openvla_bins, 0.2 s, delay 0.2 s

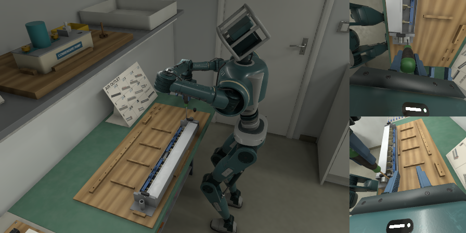R -12 -145 1608, -31 88 -36, -93 -19 32, 44. L 69 -111 1515, 3 82 57, -85 -28 45, 29. Base. Camera 1828, -3 -82 -58

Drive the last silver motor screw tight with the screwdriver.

128 128 128 128 128 128 103 128 128 128 131 200 180 0 128 128 128
